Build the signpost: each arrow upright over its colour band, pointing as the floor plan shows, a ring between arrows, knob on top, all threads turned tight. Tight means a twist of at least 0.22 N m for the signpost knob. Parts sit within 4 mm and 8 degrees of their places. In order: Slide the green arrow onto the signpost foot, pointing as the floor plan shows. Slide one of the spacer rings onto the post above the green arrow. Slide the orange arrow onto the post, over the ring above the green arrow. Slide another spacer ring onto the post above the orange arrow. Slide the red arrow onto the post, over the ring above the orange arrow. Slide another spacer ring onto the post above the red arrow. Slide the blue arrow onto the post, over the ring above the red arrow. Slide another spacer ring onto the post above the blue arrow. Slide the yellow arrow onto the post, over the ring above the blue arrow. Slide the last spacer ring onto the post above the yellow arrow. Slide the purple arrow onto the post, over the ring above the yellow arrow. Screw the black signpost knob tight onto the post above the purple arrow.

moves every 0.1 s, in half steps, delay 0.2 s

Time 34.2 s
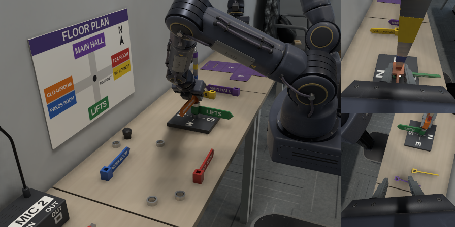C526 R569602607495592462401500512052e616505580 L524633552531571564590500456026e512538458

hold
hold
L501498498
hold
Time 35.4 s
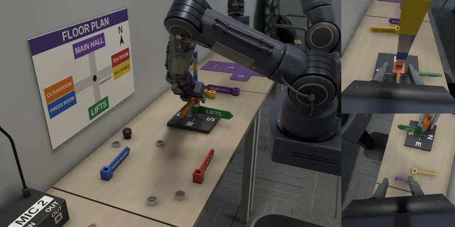C526 R569601606495592462401500512052e616505580 L523634552531571563590500456052e512539458

hold
L491482480
L479464458
L466446436
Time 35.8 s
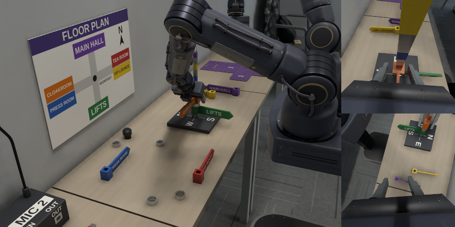C526 R569602607495592462401500512052e616505580 L523633551531571563590500456052e512538457

L452442425500498500500
L427452430500490500500
L404468439500484498500
L392480449500480498500
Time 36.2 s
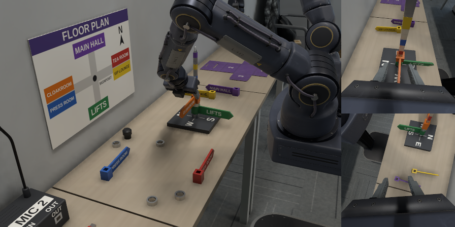C526 R569601606495592462401500512052e616505580 L513623537529571564591501459052e516529444

L391486453500480500500
L389486454500480502500
L387488452500480500500
L389494454500478500500e486526485
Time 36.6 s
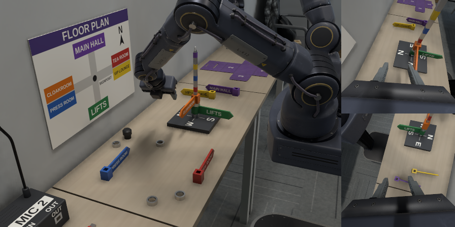C526 R569601606495592462401500512052e616505580 L489619527520571568596500472052e517530438

L387502454500476500500
L394516454500476500500
L399534457500476502500
L417562465500478502500
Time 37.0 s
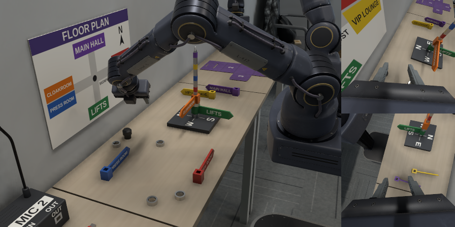C526 R569601606495592462401500512052e616505580 L466620517509571570599499488052e513536436

L435580473500478502500
L456578480500482500500
L472558486500486500500
L488530493
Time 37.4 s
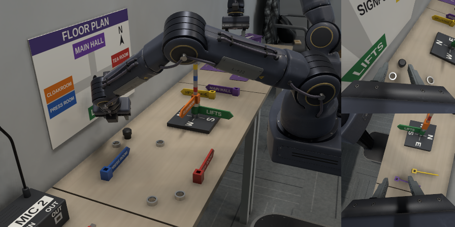C526 R568601606495592462401500512052e616505580 L451634511499571571600499503052e508548436

hold
hold
L502498501
hold
hold
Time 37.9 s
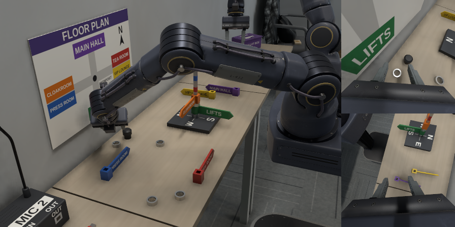C526 R569601606495592462401500512052e616505580 L450638510496571571600500506052e507551436

hold
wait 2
L502518501
L502538501
L502552500
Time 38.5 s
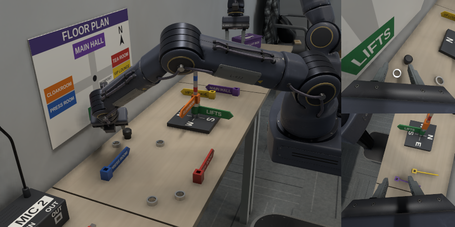C526 R569601606495592462401500512052e616505580 L450640511496571571600500505052e506552436

L500552498
L500548498
L502540500
L502522500
